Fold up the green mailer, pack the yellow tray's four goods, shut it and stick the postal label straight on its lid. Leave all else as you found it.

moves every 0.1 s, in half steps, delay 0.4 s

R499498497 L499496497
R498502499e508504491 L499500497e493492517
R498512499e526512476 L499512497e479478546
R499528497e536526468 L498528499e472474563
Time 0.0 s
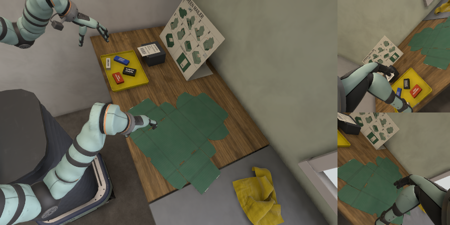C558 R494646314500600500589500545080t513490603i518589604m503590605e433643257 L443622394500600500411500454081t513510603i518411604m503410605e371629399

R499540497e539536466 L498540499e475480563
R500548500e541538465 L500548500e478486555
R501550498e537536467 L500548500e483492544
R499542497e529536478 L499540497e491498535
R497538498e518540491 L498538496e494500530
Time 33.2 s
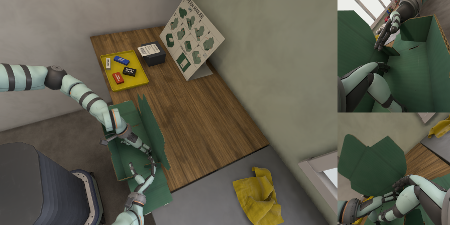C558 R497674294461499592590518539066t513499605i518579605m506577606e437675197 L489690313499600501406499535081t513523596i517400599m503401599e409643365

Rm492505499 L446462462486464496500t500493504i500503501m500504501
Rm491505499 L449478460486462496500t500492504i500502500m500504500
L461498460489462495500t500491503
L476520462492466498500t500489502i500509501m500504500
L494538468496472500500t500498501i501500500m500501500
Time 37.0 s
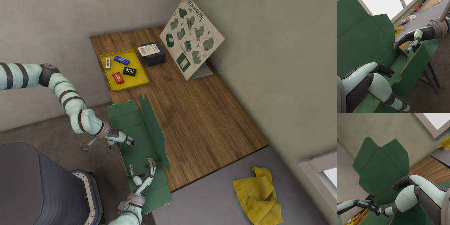C558 R496678293462500592592490538056t518507605i518574606m506579605e430678204 L473684315506599486400505493076t512505604i518416605m503417605e393645375

L477504545
Rt495501500i500498500
Rt495502500m497498500
hold
hold
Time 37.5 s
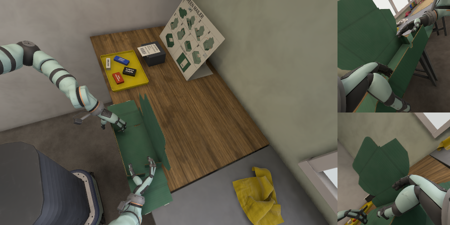C558 R496678293462500592592491538062t518503605i518577606m506580605e430678204 L462686336504599486401506509076t512505604i518416605m503417605e377635387

Rt495499499i500501500
Rt495498499m498499500 L499500497
Rt495497499i500502500 L498500496
hold
Rt495497499
Rm497500500
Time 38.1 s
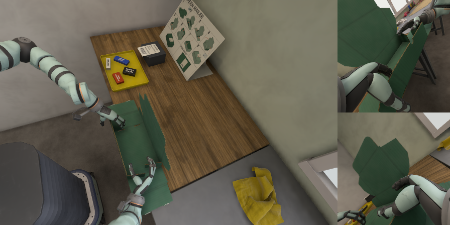C558 R496678293462500592592490538060t518505605i518576606m506579605e430678204 L462686336504599486401505509076t512505604i518416605m503417605e377635387

Rt495496499
Rt495496500i500501500
L511498505500504500500m500499500
L532498517500506500500
L547496524500508500500
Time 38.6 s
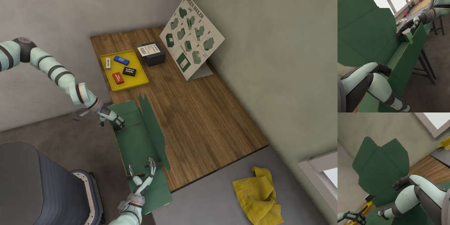C558 R496678293461500592592491538061t518504605i518578606m506579605e431678204 L461687336504599486401505509076t512505604i518416605m503417605e376635387

Rt495501500i500499500m498498501 L551496520500510500500
Rt496505500i500496500m498497500 L551496505500510500500
Rt496506500 L549498485500508500500
Ri500497500 L546498470500506500500
Rt495500500i499500500 L543498460500506500500
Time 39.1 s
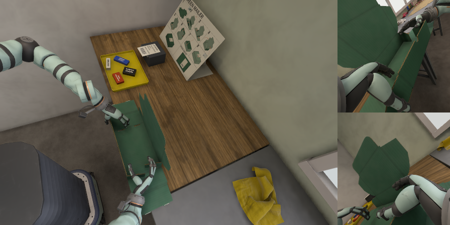C558 R496678293461500592592491538064t517502605i518578606m506580605e430678204 L469687340503599486401505514076t512505604i518416605m503416605e383633386

Rt495496500i500502500m498499501 L521496489498498499500
L483496543494484499500t501499501
Rt495495499 L456498583490476501500
Ri500502500m497499500 L449498595487474502500
Ri500501500 L452498595487474502500
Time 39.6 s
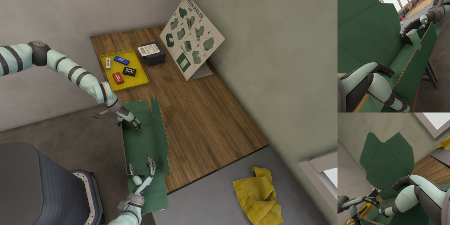C558 R496678293462500593592490538056t518508606i517575606m506579605e430678204 L481687334502599485402505521077t512506604i518416605m503416605e393634382

L453498593488474500500
Rt495497500i500501500 L477498577491480499500t499500500
Rm498500500 L520498547497490501500
L553498528
Rt495500500i500499500 L565498523
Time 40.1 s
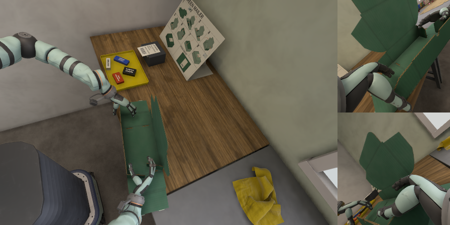C558 R496678293462500592592491538061t518504605i518577606m506579605e430678204 L471686355505597476400506500076t513505605i518416605m503416605e378630389

Rt495504500i500497500m498498500 L557498511500500500500
Rt495507500i500495500m498497500 L536496487
L523496462
Rt495502500i500499500m498499500 L520496440
Rt495498500i500502500m498500500 L502498438500498500500
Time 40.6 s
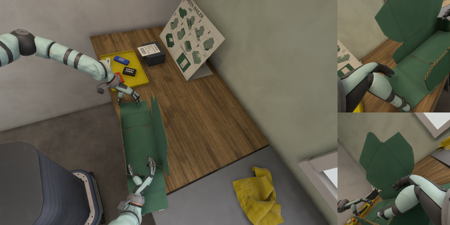C558 R496678293462500592592491538063t518502606i518578606m506579605e430678204 L479686369508596473401505491076t512505605i518416605m503416605e383629388

Rt495496499i500503500 L471498459500494500500
Rt495496499m498501500 L453500466504492500500
Ri500502499 L456500461511492502500
Rt495497499 L471500459518494504500
Rt495497500i500502500 L489500460527494505500t501501499
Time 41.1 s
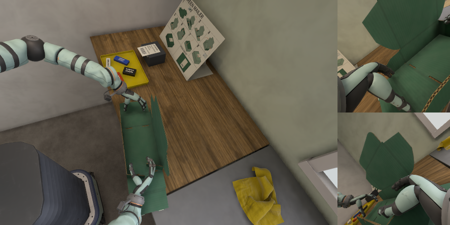C558 R496678293462500592592491538058t518506606i518575606m506578605e430678204 L483686357508596473401505489076t512505605i518416605m503416605e385632386

Rt495497500 L502500459530494504500
Rt495497500m497501500 L510498452526496504500
L518498450517496503500t501502499
L529498452508498502500e551512470
Rt495500499i500499500 L535498458502498501500t501502500e550506472
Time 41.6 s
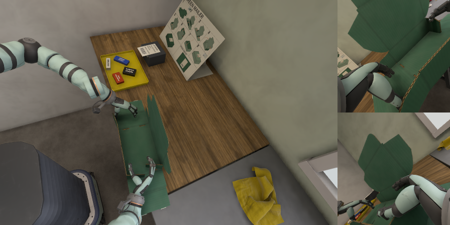C558 R496678293461500592592490538062t518503605i518578605m506578605e430678204 L475687348507599490402506483075t512504605i517416605m503416605e385636384

Rt495501500i500498500m497500500 L541498464t500501500
L535498472500490500500t500500501
Rm497501500 L519498481500478500500
Rt495498499i500501500 L495498481500472500500t500499500
L472498476500470500500
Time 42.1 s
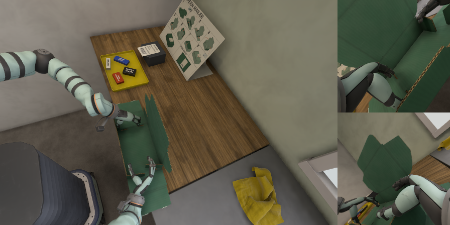C558 R496678293461500592592490538062t518503605i518578606m506578605e430678204 L482687336505600501402505481077t513506604i518416605m503416605e398640376

L470498480500476500500
Rt495497500m497502500 L483498490500488500500
L487496518502500501500
Ri500501500 L480492560502508501500t500501500
L475490588500510500500e444462562
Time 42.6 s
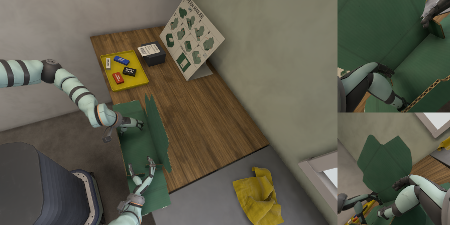C558 R496678293461500592592490538061t517504605i518578606m506577605e430678204 L483687331505600502408505462076t513505604i517416605m503416605e402645370

Rt496502500i500498500m497500500 L472488596500510500500e439454561
Rt496506500i500496500m497499500 L479490574500508500500
Rt496507500i500495500 L490494531500504500500
Rt496503500i500498500 L500496504
Rt495499499i500501500m497501500
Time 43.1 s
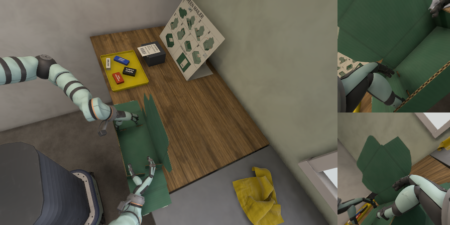C558 R496678293461500592592490538063t517502606i518579606m506578605e430678204 L476685344505600502408506462077t513505604i518416605m503416605e390639380

Rt495497499i500502500
Rt495496499i500503500m497502500
Rt495495500 L502486501t500494500i500506500m500505500
Ri500502500 L504462500t500488500i500512500m500511500
Rt495496500m497502500 L507446500t500488500i500512500m500512500
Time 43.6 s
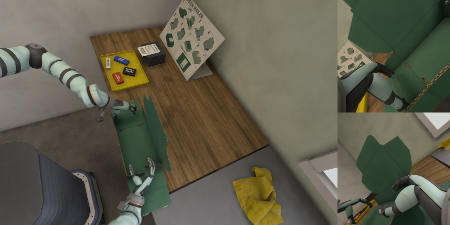C558 R496678293462500592592490538056t518507605i518575606m506576606e430678204 L474684350505600502407506465077t513505604i518416605m503416605e388637382

L509442501t500489500i500512500m500512500
L496454495499500502500t500488500i500512500m500512500
Rt496502500i500498500m497501500 L469476486498500503500t500488500i500512500m500512500
Rt496504499i500497500m497500499 L452490478499500506500t500489500i500511500m500512500
L447494475499500506500t500491500i500505500m500505500
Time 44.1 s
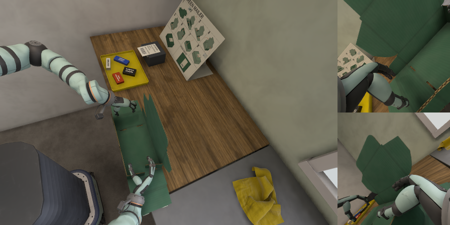C558 R496678293461500592592490538061t517503606i518578606m506577606e430678204 L475678351505600502407506465057t513495605i517427605m503425605e389634383

L455504477499500506500t500497500i500503500m500505500
Rt495497500i500501500m497502500 L470520484m500501500
Rt495495500i500502500 L482532491t500495498i500505499m500504499
Rt495495500 L491538495499500502500t500498500i500501500m500501500
Rt495496499m497502500 L497538498t500496499i500502499m500502499
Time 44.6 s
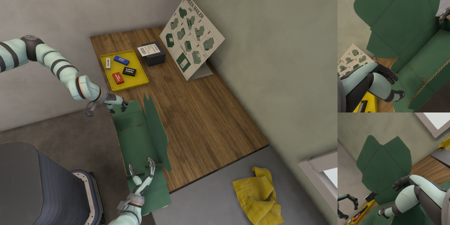C558 R496678293461500592592490538055t518507605i518575606m506576605e430678204 L465671346502600501406502465023t513479605i517443605m503442605e385631386

Ri500501500 L497538498t500501500i500498500m500499500
Rt495497499m497502500 L497528498t500501500
Ri500501500 L498512499
Rt495497500
L501498498
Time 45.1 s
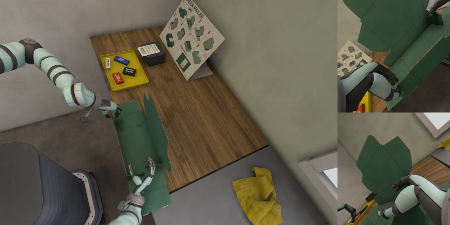C558 R496678293461500592592490538060t517504605i518577606m506577605e430678204 L461681345500600500406500465017t513475604i517446605m503445605e382637385

Rm497502500
Lt500496500i500503500m500504500
hold
Rt496500500m497501500 Li500503500m500505500
Rt496501500i500499500 Lt500497500i500503500m500505500
Rt496502500m497500500 Lt500497500i500503500m500505500
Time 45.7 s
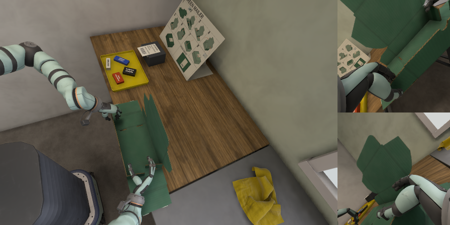C558 R496678293461500592592490538063t517502605i518578606m506577605e431678204 L461684345500600500406500465019t513476604i517445605m503444605e382638384

Ri500498500 Li500504500m500505500
Lt499497500i500504500m500505500
Rt495499499i499500500m497501500 Lt499497500i500504500m500505500
Rt495498499i500501500 Lt500497500i500504500m500504500
Rt495497499 Lt500499500i500504500m500501500
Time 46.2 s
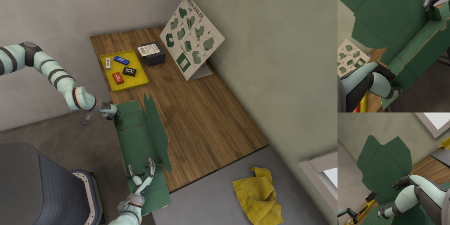C558 R496678293461500592592490538060t517504606i518577606m506577605e430678204 L461684345500600500406500465007t513471604i517450605m503453605e382638384

Ri500501500m497502500 Lt500501500i500504500
Rt495496500i500501500 Lt500495499i500502499m500503499
Lt502485494i500507496m501506497
Ri500501500 Lt503476489i499513493m501509495
L504498500500512500500t503475488i499514493m501510495e499486506
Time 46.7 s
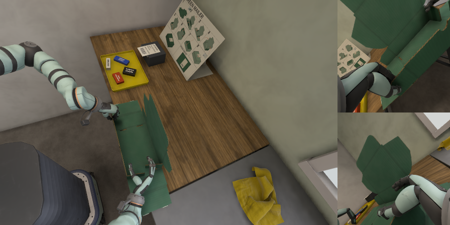C558 R496678293461500592592490538060t517504605i518577606m506577606e430678204 L461684345500600500406500465001t513470605i517456605m503456606e382638384

Rt496503500i500498500m497500500 L512498503500534500500
Rt496507500i500495500m497498500 L518498504500548500500
Rt496508499i500494500 L521498501500552500500
Rt496504499i500497500 L520498498500552500500m499509495
Rt495498500i500501500m498501500 L519498495500550500500
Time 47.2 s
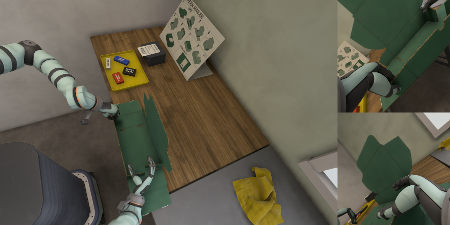C558 R496678293461500592592490538063t517502606i518578606m506578606e430678204 L462684345500600500404500472000t513467604i517457604m505457605e381636385

Rt495495500i500503500m498502500 L517498492500548500500
Rt495494500i500504500 L516498489500548500500
Rm497502500 L514496488500550500500
Rt495495499 L516496486498550499500
Ri500502499 L514496485500550500500
